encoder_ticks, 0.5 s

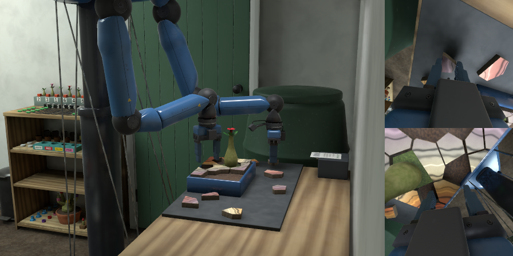R joints -51 -1 106 0 -105 98, 298 54 95, 0 0 -100, -73 -68 0, 63. L joints 7 12 82 0 -94 4, 508 271 51, 0 0 -100, 20 -98 0, 31. Torso joints 772. Base. Camera 782 -1490 546, -32 92 -20, 94 33 -1
1468,2034,3256,2051,856,3165,63,2130,2184,2983,2047,980,2094,31,772,0,0,2048

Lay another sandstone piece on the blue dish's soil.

1636,1950,3351,2050,843,3100,70,1974,2224,3045,2050,876,1770,1,772,0,0,2048
